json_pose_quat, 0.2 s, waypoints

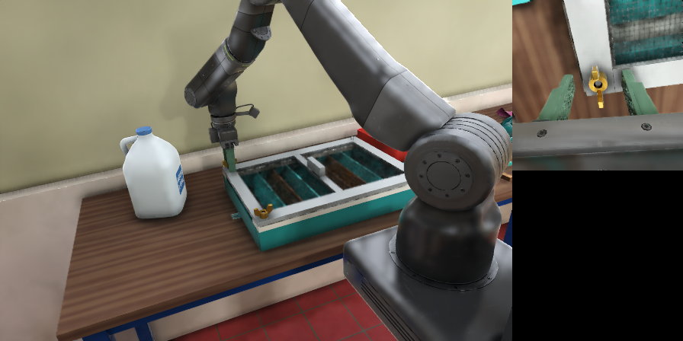R 622 223 91, 0 0 -100, -100 7 0, 52. Base. Camera -300 420 533, 86 -25 -45, -33 -94 -9
{"arm": {"position": [0.622, 0.223, 0.091], "rotation": [0.001, -0.682, 0.732, 0.000], "gripper": 0.052}, "base": [0.000, 0.000, 0.000]}

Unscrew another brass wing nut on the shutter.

{"arm": {"position": [0.623, 0.223, 0.091], "gripper": 0.012}}
